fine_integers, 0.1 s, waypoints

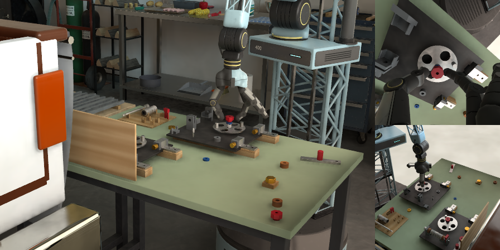R 513 153 85, 0 0 -100, -79 62 0, 39, tips 0 -32 176, 30 124 157, 0 30 178, -30 124 157. Base. Camera 1804 1549 674, -59 -75 -32, -79 61 2
51291,15290,8464,13708,-28220,12,3893,0,-3202,17554,3034,12440,15700,0,3021,17753,-3034,12439,15718,0,0,0

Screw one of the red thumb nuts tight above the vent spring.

51297,15247,8450,19812,-24328,28,3921,0,-3258,17545,3034,12414,15719,0,2947,17742,-3034,12462,15762,15,0,4
